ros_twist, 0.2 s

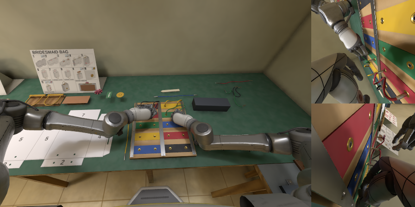R 566 -167 32, 84 -24 -49, 27 96 0, 0, tips 18 43 123, 20 59 123, 7 49 68, -11 47 60. L 562 25 99, 89 -15 -44, 17 99 0, 21, tips 15 -24 123, 17 -77 124, 6 -47 80, -11 -44 71. Base. Head -2 49. Camera 133 -4 627, 66 -3 -75, -4 -100 0

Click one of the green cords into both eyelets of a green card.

right_twist: {linear: {x: -0.053, y: 0.012, z: 0.053}, angular: {x: 0.00, y: 0.00, z: 0.00}}
right_gripper: {position: 0.000}
right_thumb: {thumb_x: -0.001, thumb_y: -0.009, thumb_z: -0.001}
right_index: {index_x: 0.000, index_y: 0.000, index_z: 0.000}
right_middle: {middle_x: 0.000, middle_y: 0.000, middle_z: 0.000}
right_ring: {ring_x: 0.000, ring_y: 0.000, ring_z: 0.000}
left_twist: {linear: {x: 0.004, y: 0.144, z: 0.068}, angular: {x: -0.03, y: -0.20, z: 0.05}}
left_gripper: {position: 0.021}
left_thumb: {thumb_x: 0.000, thumb_y: 0.000, thumb_z: 0.000}
left_index: {index_x: 0.000, index_y: 0.000, index_z: 0.000}
left_middle: {middle_x: 0.000, middle_y: 0.000, middle_z: 0.000}
left_ring: {ring_x: 0.000, ring_y: 0.000, ring_z: 0.000}
cmd_vel: {linear: {x: 0.000, y: 0.000}, angular: {z: 0.00}}
head: {pan: 0.00, tilt: 0.00}
